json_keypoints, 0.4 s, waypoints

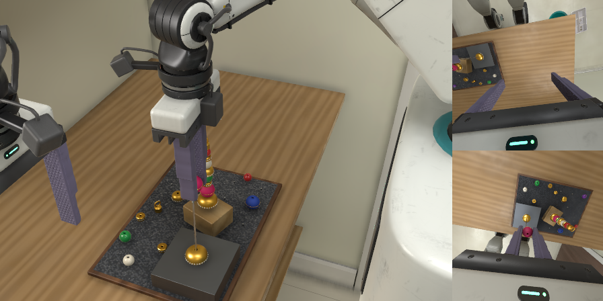R 415 -94 205, -1 0 -100, 7 -100 0, 26. L 497 148 267, 0 0 -100, 0 100 0, 128. Base. Camera 147 403 692, 32 -73 -60, -92 -39 -1
{"right": {"points": [416.0, -93.3, 325.3, 413.4, -70.7, 205.2, 416.6, -116.9, 205.4]}, "left": {"points": [497.4, 147.5, 386.9, 497.2, 221.6, 267.0, 497.5, 73.6, 266.9]}, "base": [0.0, 0.0, 0.000]}

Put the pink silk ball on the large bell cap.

{"right": {"points": [416.1, -88.4, 322.4, 414.6, -67.5, 202.4, 417.5, -109.6, 202.4]}, "left": {"points": [497.2, 147.5, 387.2, 497.0, 221.4, 267.2, 497.3, 73.4, 267.2]}, "base": [-0.1, -0.1, 0.000]}
